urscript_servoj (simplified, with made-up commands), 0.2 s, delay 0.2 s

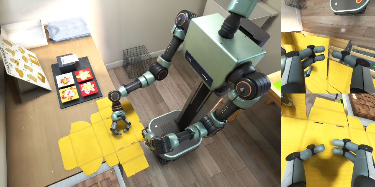R joints 24 -10 59 43 -77 -15, 555 32 11, 9 78 -62, 97 8 24, 17, tips 0 -16 127, 12 18 130, -12 19 130. L joints 5 0 99 31 -103 -82, 441 123 29, 0 -50 -87, 0 87 -50, 15, tips 0 17 130, 12 -15 131, -12 -15 130. Torso joints 747. Base. Camera 700 420 1028, -30 -49 -82, -90 43 7
right: servoj([0.4263, -0.1734, 1.0230, 0.7472, -1.3397, -0.2666])
right: rq_move(220)
right: set_thumb([0.000, -0.016, 0.127])
right: set_index([0.012, 0.018, 0.130])
right: set_middle([-0.012, 0.019, 0.130])
left: servoj([0.0921, 0.0069, 1.7365, 0.5456, -1.7912, -1.4391])
left: rq_move(224)
left: set_thumb([0.000, 0.017, 0.130])
left: set_index([0.012, -0.015, 0.131])
left: set_middle([-0.012, -0.015, 0.130])
set_torso([0.747])
set_base([0.000, 0.000, 0.0000])

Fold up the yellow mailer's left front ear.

right: servoj([0.4186, -0.1675, 0.9821, 0.7631, -1.2979, -0.3131])
right: rq_move(206)
right: set_thumb([0.000, -0.024, 0.133])
right: set_index([0.012, 0.017, 0.131])
right: set_middle([-0.012, 0.017, 0.131])
left: servoj([0.1090, 0.0028, 1.7362, 0.5508, -1.8101, -1.4260])
left: rq_move(211)
left: set_thumb([0.000, 0.020, 0.129])
left: set_index([0.012, -0.019, 0.131])
left: set_middle([-0.012, -0.020, 0.130])
set_torso([0.745])
set_base([0.000, 0.000, 0.0003])
